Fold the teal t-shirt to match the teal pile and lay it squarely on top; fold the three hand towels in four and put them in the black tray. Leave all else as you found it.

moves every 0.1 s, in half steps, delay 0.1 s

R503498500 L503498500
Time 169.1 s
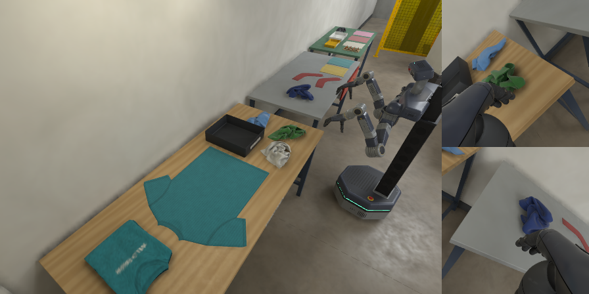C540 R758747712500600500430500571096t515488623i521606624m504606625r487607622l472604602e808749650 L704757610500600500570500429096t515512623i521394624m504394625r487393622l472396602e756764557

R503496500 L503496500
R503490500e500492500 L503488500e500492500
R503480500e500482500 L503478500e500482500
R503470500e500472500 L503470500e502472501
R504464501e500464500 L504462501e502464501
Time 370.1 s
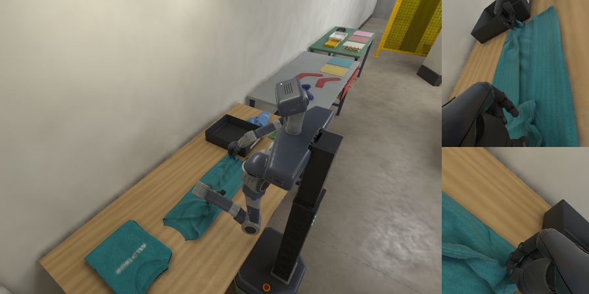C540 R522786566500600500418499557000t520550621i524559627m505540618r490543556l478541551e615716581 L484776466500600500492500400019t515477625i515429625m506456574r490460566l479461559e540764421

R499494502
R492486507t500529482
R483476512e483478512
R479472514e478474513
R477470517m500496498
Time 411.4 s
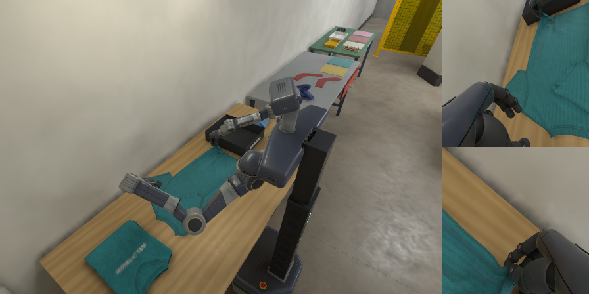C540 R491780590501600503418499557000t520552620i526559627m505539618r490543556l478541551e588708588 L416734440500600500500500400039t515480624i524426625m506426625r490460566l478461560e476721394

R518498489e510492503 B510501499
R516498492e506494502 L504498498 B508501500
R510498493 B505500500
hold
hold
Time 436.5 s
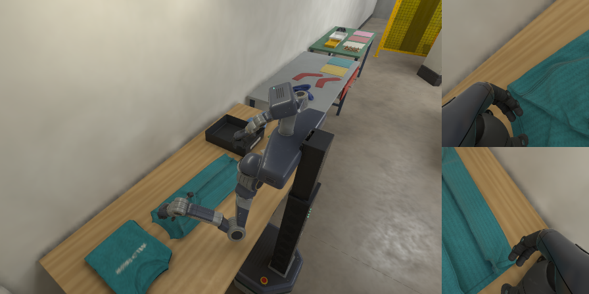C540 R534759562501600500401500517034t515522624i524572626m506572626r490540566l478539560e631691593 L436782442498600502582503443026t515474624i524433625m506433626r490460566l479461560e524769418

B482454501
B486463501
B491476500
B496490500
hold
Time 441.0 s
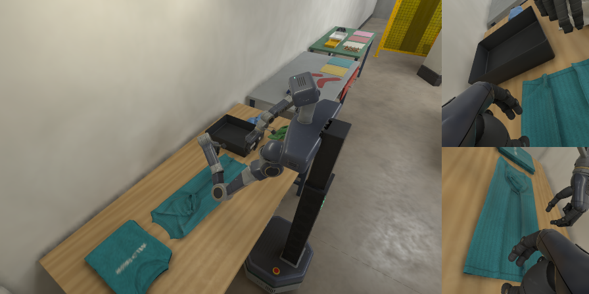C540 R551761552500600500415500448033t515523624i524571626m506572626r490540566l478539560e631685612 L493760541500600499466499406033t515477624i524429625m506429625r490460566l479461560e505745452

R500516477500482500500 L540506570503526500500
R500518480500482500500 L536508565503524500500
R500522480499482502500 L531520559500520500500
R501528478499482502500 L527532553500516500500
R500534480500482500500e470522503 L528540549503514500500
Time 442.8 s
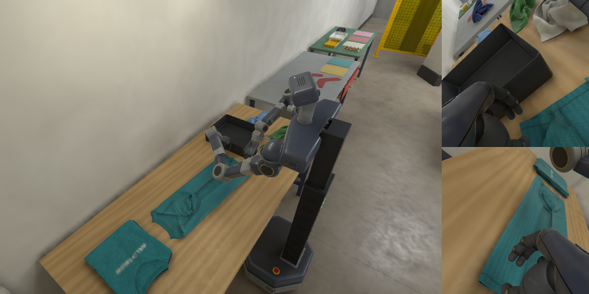C540 R550776543500600500436500423033t515523624i524571626m506572626r490540566l478539560e617696614 L509777571500600500436500423033t515477624i524429625m506429625r490460566l479461560e506738480

hold
R499516492500498500500t500499500 L500514503i500499500
R495534486i500501500 L498532506503500500500t500501500m500499500
R494538485499500502500 L498538506
R496538489t500499500 L498536506
R498538493 L502536504501500498500
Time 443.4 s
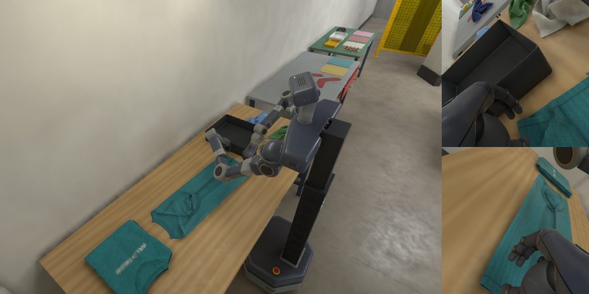C540 R549782541500600499436499423034t515522624i524572626m506572626r490540566l478539560e614701614 L509782573500600501436501423034t515478624i524429625m507428625r490460566l479461560e507740481

R501538496499498502500 L503536502
R501538496 L502536501
R500536497 L502534501502500501500
R501522498 L503520500
hold
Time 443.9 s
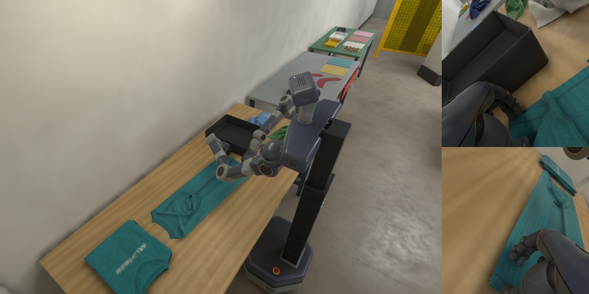C540 R549793540499600498437498422035t515521624i524572626m506571626r490540566l478539560e613709612 L509792574501600501436502423034t515478624i524429625m506428625r490460566l479461560e510742482

Rm501501500 Lm500499500
Rt501501500 L500506497
Rm501500500
R500508500t501506499i500497499m500497499r500500499l500500499 Lt500494499i499503499m500503499r500500499l500500499
R500508497t501513498i499494499m499494498r500500497l501500497 L499506494t501486498i499507499m500507499r500500497l501500497
R498506496t502522495i499489498m499490497 L498506493t502476494i499511498m499511497
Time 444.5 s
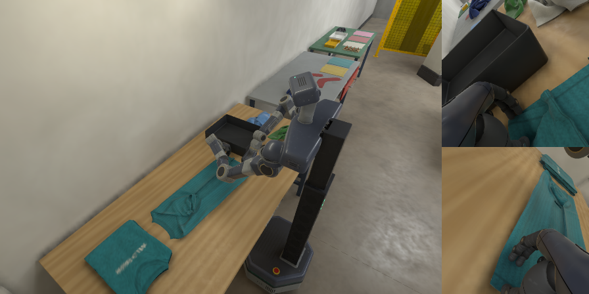C540 R549793540499600499437498422032t515523624i524570625m507570625r490540566l478539559e613709612 L509793574500600502436501423031t515477624i523430625m506430624r490460566l479461559e510742482

R498506496t503530489i498485496m499486495r500500497l501500497 Lt503467488i498516496m499515495r500500497l501500497
Rt503525490i498486496m500487496r500500497 L499504494t503475490i499513496m499513496r500500497l501500497
R500502497t502514494i499490497l501500498 Lt501488496i499509498m500507498r500500497
Rt501510496i499492498m500493498r500500497l500501498 L499500494t501493498i500507499m500505499r500500497l500500498
R500504497t501509497m499494499l500500498 L499500494t500495499i500506499m500504500r500500497l500500498
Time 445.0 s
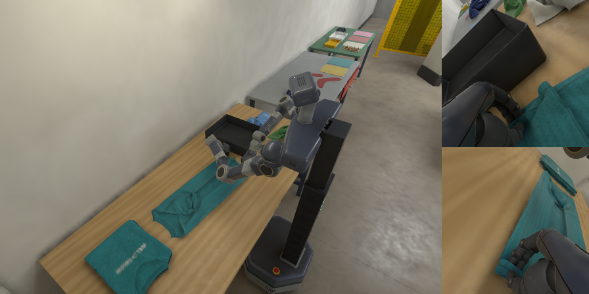C540 R548793539499600498437498422004t516541620i523561623m506560622r490540561l479539555e612710612 L508793574501600502436502423002t517457620i523440624m506441622r490460561l480461555e510743481

R499504494t501508498i500493499r500501497l500500498 L498502493t500498500i500505499m500504500l500499498
Rl500501498 L498502493t499499500i499504499m500503500r500499498
R498504496r500501498 L498502493t499500501l500499499
R498504496t501513496i499492498m500493498r500501499l500501499 L498502493t499497499i499504499m500504499r499499499l500499499
R498504493t503525488i498486495m500487494r500501499l500501499 L496502492t501485494i499510497m500509496r499498500l500499500
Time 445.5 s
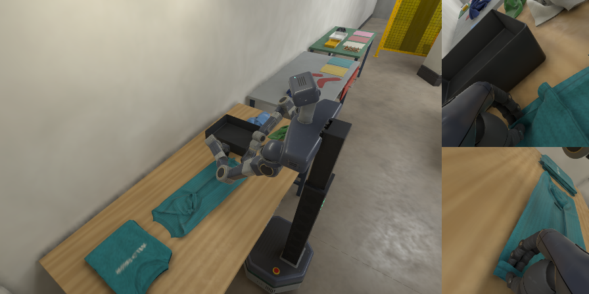C540 R547793539499600498437498422004t516539622i523559624m506558623r490541558l478541552e612710612 L508793573501600502436502423003t517459621i523441624m506441624r491459558l479460552e510743481

R496504492t504530484i497484493m500484492r500501499 L494502491t503473485i498517493m499515492
Rt504531484i497483493m499484492r500501499 L494502491t503472485i497518493m499516492r500499499l500499500
Lt503472485l500499499
Rt503531483i498483493 Lr500499499
Rt504532483i497482493m498483492 Lt503471484i498520492m500516492r500499499
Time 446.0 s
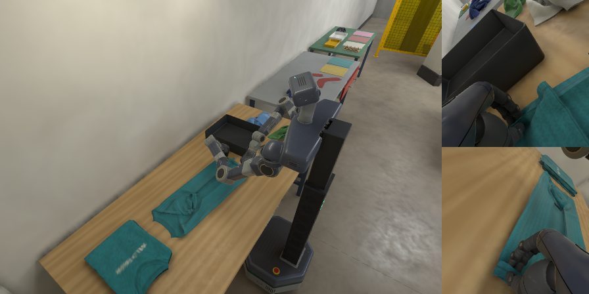C540 R547793538499600498437498422002t516540622i523558624m506557624r490542556l478542551e611711612 L507793572501600502436502423001t517458621i521441625m505443624r490458557l478458551e510743480

Rm499483491
Ri496481492m498483491
R501506498t504533482m499482491 Lt504470483i500521491m499517491
Ri499480491
hold
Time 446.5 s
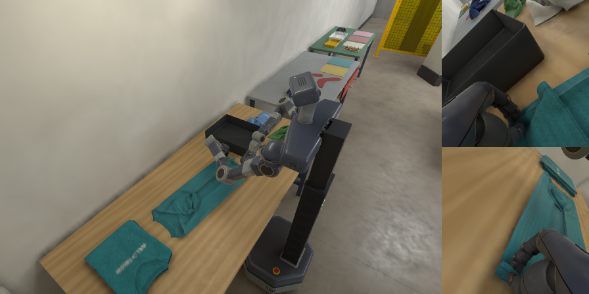C540 R547793538499600498437498422001t515540622i519557625m507556624r490542556l478542551e611711612 L507793572501600502436502423000t517458622i521441625m507444624r490457556l478458551e510743480

Lt502469483m495517491
hold
R500504500 L500502497
R501494498 L498492496
R500482497503502500500e492486501 L498480493
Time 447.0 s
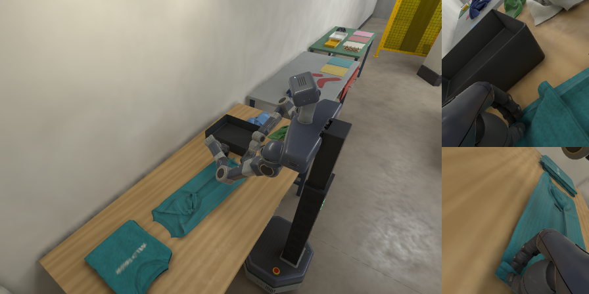C540 R547793537499600498437498422001t515540622i517557625m506555624r490542556l478542551e610711612 L507793572501600502436502423000t518458622i523442625m506444624r490457556l478458551e510743480

R496474495t505534481e492480504 L498472493
R499470492501500498500e493484502 L499468494499500502500
R500470493e494486501 L499468494m499518491
R499470494e494484501 L499470494
R499470494e492482501 L496470495t503468482i496521491e487484500
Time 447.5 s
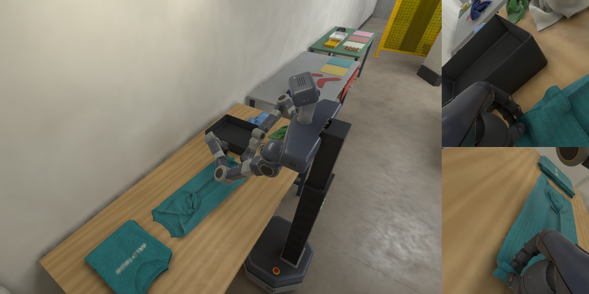C540 R546786537500600500437499423001t515539623i517556625m506555624r490542556l478542551e609707612 L506785571500600501436501423000t518458622i523442625m505444625r490457556l478458551e508742479

R498474493501500498500 L498474496m500517490
R499484494 L500484497i499522491
L500494497
Li500522490
Lt500468482i493521491
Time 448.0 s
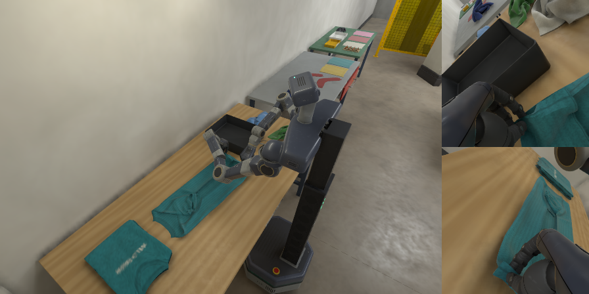C540 R546781536500600500437500422001t515539623i517556625m506555624r490542556l478542551e608704613 L505781570500600501436501423000t518453621i528442626m504456619r490457556l478458551e506740479

L501500498499500502500t504476486m500503499
Li495524489
L501498498500500500500
Li497527488m500503500
Lt504477486i495527488
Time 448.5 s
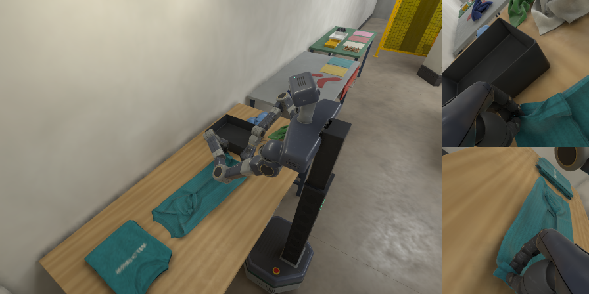C540 R546781536500600500437500422001t515539623i517556625m506555624r490542556l478542551e608704613 L505781570500600500436500423000t516448619i524439627m505458617r490457556l478458551e506739479

hold
Li492525489m500504498
hold
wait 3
R499480494499500502500 L498480493499500502500
R496458489498500503500 L494460488
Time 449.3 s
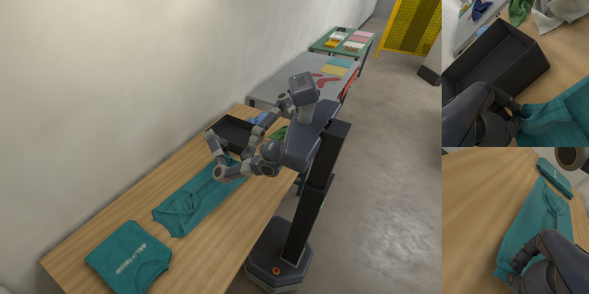C540 R546781536500600500437500422001t515539623i517556625m506555624r490542556l478542551e608704613 L505781570500600500436500423000t515446618i526441627m505460617r490457556l478458551e506739479

R491448486498500503500 L491448486498500503500
R490444483498500503500 L489444482495500504500
R487440480496500502500 L486440479
R485438476496500502500e481470498 L483438477496500502500
R482438471e470466497 L481436473
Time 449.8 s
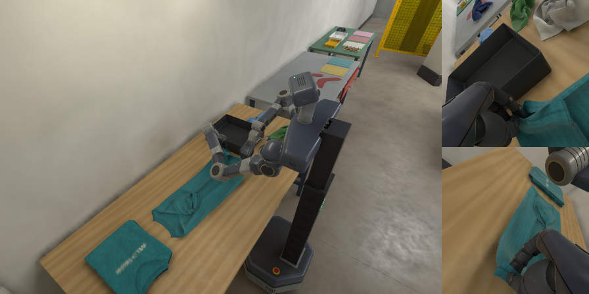C540 R543767532498600497437496422001t515540623i517557625m506555625r490542556l478542551e607698613 L502767566497600498436496423000t515446618i526441627m505460617r490457556l478458551e502735478

R477436467e462468491 L479434469e490484497
R475438463e457470487 L474436465e476472485
R473442462e452470484 L472440464
R472444461e452470481 L472446461501500498500
R472450461501500498500 L472450461
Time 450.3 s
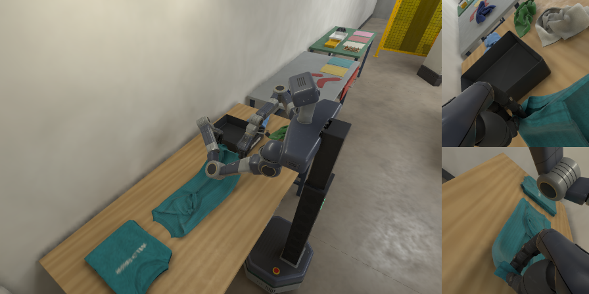C540 R537752525497600496437495422001t515540622i517557625m506555625r490542556l478542551e596689610 L496752559496600496436495423000t515446618i526441627m505460617r490457556l478458551e496728474

R472456461504500498500 L472456461502500497500
R472460461504500498500 L472460461505500496500
R475466463504500498500 L474466465
R479474469504500498500e462478474 L477472470502500497500
R489484482 L489484482
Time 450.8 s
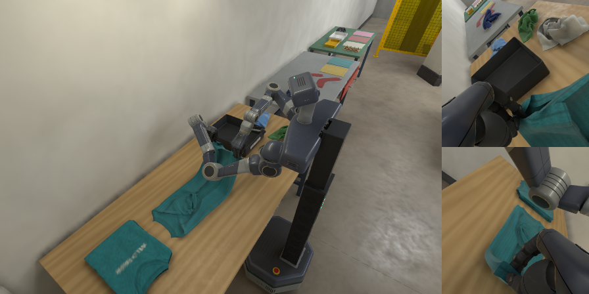C540 R528738514499600499437499422001t515540623i517556625m506555625r490542556l478542551e582681603 L487738548499600500436499423000t515446618i526441627m505460617r490457556l478458551e493724468

hold
R503498500
hold
hold
hold
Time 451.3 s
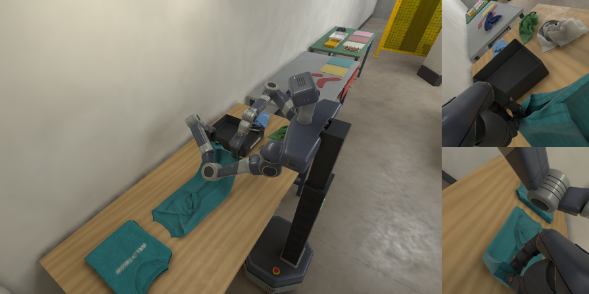C540 R526736512500600500437500422001t515539623i517556625m506555625r490542556l478542551e579679600 L485737546500600500436500423000t515446618i526441627m505460617r490457556l478458551e492723467

R503500500 L501498498
hold
R502500501
hold
R503500500
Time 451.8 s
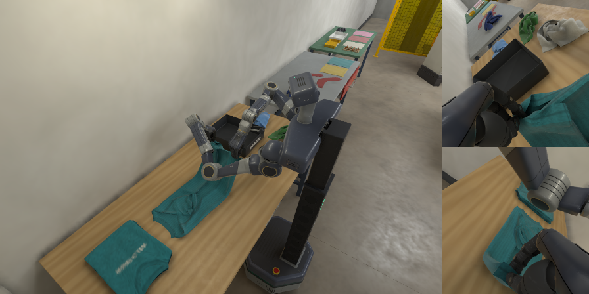C540 R526737512500600500437500422001t515539623i517556625m506555625r490542556l478542551e579679600 L485736546500600500436500423000t515446618i526441627m505460617r490457556l478458551e492723467

hold
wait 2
B500503500
B501510500
B502520500
B503531500
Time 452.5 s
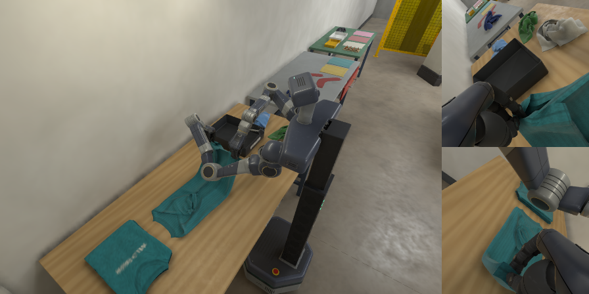C540 R525737510499600500437500422001t515539623i517556625m506555625r490542556l478542551e578679599 L484736544500600500436500423000t515446618i526441627m505460617r490457556l478458551e491723466

B504541500
B505549500
B505555499
B505559499
B506561500
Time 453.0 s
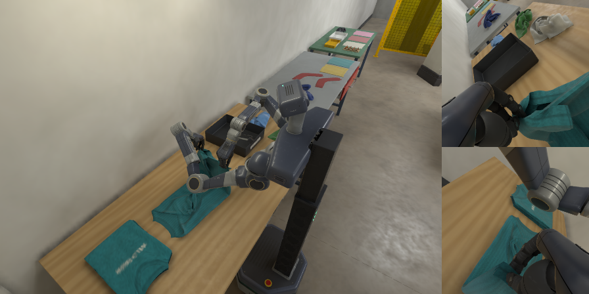C540 R507737490500600500437500422001t515539623i517556625m506555624r490542556l478542551e563679581 L467737524500600500436500423000t515446618i526441627m505460617r490457556l478458551e476723448

B506562500
B506560500
B505556500
B505551500
B504544499
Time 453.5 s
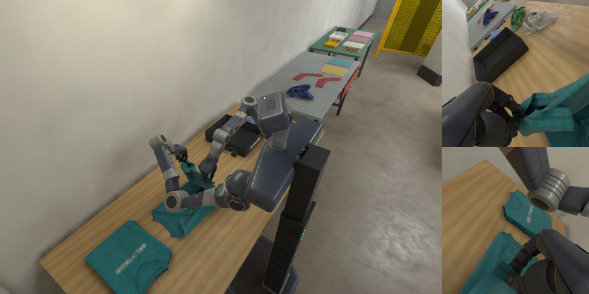C540 R486737464500600500437500422001t515539623i517556625m506555625r490542556l478542551e542679555 L445737498500600501436501423000t515446618i526441627m505460617r490457556l478458551e454723422

B504536499
B503526500
B501515500
hold
hold
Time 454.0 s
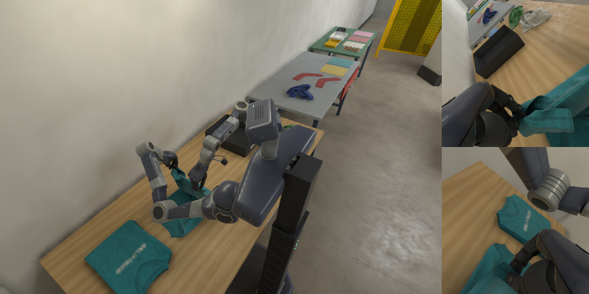C540 R476737452500600501437500422001t515539623i517556625m506555625r490542556l478542551e531679542 L435737487501600501436501423000t515446618i526441627m505460617r490457556l478458551e443723409

hold
hold
hold
hold
hold
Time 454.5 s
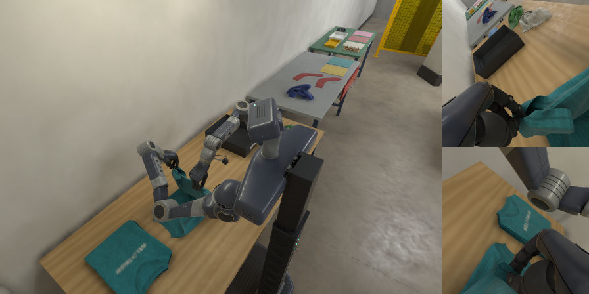C540 R477737453500600500437500423001t515539623i517556625m506555625r490542556l478542551e531679542 L436736487500600500436500423000t515446618i526441627m505460617r490457556l478458551e443723409

hold
hold
hold
hold
hold
hold
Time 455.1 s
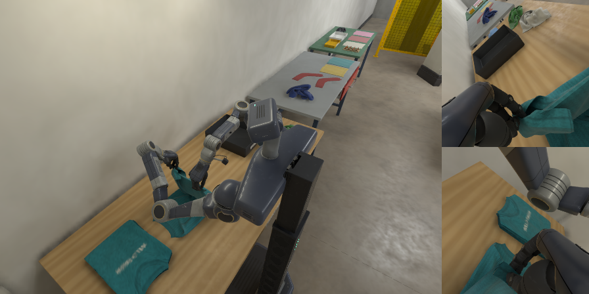C540 R477737453500600500437500423001t515539623i517556625m506555625r490542556l478542551e530679542 L436737487500600500436500423000t515446618i526441627m505460617r490457556l478458551e443723409

R501500498 L501500498
R494508491 L494508491
R489516482501500498500 L489516482501500498500
R484520478504500498500 L484520475502500497500
R482524474504500498500 L482522474504500498500
R482526474 L482526474
